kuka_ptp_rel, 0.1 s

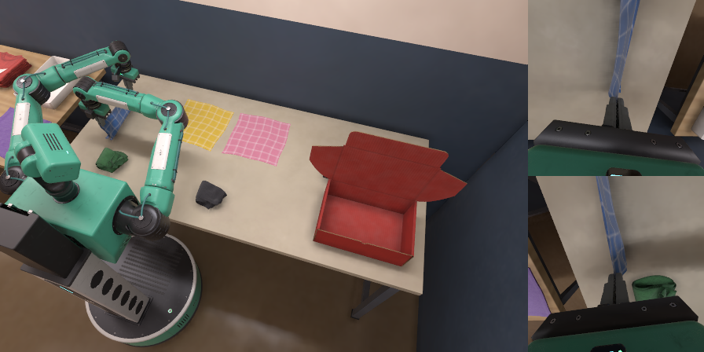R joints 104 -9 -87 82 103 -85 91, 470 229 930, 0 14 -99, 0 -99 -14, 2. L joints 104 30 -97 72 96 -100 -138, 704 226 928, -2 14 -99, 0 99 14, 2. Torso joints 463. Base. Camera -250 -738 2019, 52 15 -84, 30 -95 1

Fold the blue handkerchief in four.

R: PTP_REL {A1 -1.07, A2 2.24, A3 -0.13, A4 2.97, A5 -1.33, A6 2.00, A7 0.46}
R: GRIP(2.1)
L: PTP_REL {A1 -0.22, A2 -1.45, A3 -0.83, A4 -0.08, A5 -0.99, A6 -0.16, A7 0.85}
L: GRIP(2.2)
